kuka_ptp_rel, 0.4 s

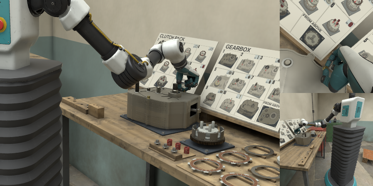R joints 17 39 81 20 -67 30, 501 -543 118, 0 0 -100, 83 -55 0, 0, tips 18 35 106, 18 57 109, 7 43 70, -10 40 62, -21 40 56. Torso joints 453. Base. Camera -1283 -744 534, 95 21 -23, 22 -97 3

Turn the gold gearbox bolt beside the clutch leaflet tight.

PTP_REL {A1 14.40, A2 -12.30, A3 -17.64, A4 -29.76, A5 -17.80, A6 38.19}
GRIP(0.2)
SET_thumb({thumb_x 0.0, thumb_y 1.0, thumb_z 0.2})
SET_middle({middle_x 0.0, middle_y 0.1, middle_z -3.4})
SET_ring({ring_x 0.1, ring_y 0.3, ring_z -3.1})
SET_little({little_x -0.5, little_y 0.1, little_z -2.2})
